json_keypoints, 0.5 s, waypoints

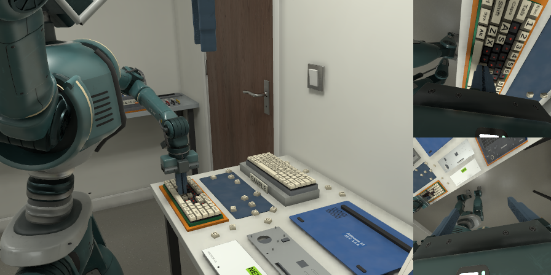R 329 -254 552, 0 0 -100, 0 -100 0, 110. L 277 284 47, 0 0 -100, 96 27 0, 3. Base. Camera 276 -852 599, 8 94 -32, 99 -10 -6
{"right": {"points": [329.4, -254.1, 671.8, 329.4, -189.0, 551.9, 329.4, -319.0, 551.8]}, "left": {"points": [277.4, 283.8, 166.8, 288.4, 287.2, 46.8, 266.2, 280.9, 46.8]}, "base": [0.0, 0.0, 0.000]}

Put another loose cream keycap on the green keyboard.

{"right": {"points": [329.8, -254.0, 671.3, 329.8, -188.9, 551.3, 329.8, -318.9, 551.3]}, "left": {"points": [407.1, 210.1, 169.3, 430.8, 210.9, 49.3, 382.7, 209.7, 49.4]}, "base": [0.1, 0.1, 0.000]}
